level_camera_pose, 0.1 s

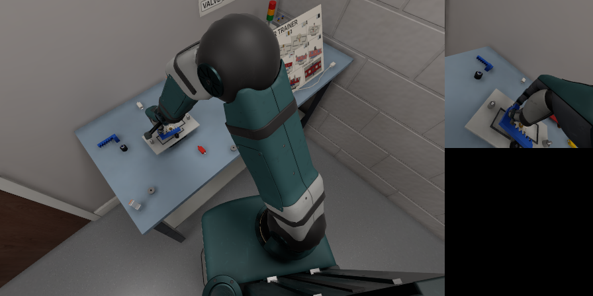R -240 647 445, -9 100 -2, -63 -4 77, 1, tips 17 35 124, 16 56 126, 7 45 62. Base. Camera 751, 0 87 49, 100 0 0
R440662361491600498437496577001t500500500i500500500m500500500 B500500500

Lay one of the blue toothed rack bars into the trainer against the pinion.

R440662361492600502434494575000t502515495i503483493
